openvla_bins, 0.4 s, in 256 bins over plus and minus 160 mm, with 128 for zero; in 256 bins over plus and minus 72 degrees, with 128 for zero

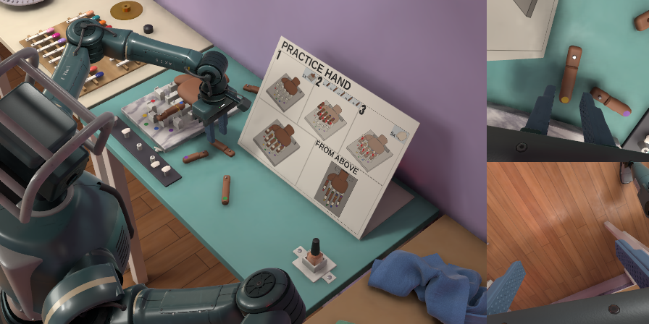R -77 549 998, 3 70 72, -41 -64 65, 110. L -66 -72 1773, 2 70 72, -69 53 -49, 31. Base. Camera 2045, -3 -70 -72

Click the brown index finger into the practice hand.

128 128 128 128 128 128 255 127 140 144 128 127 127 72 128 128 128
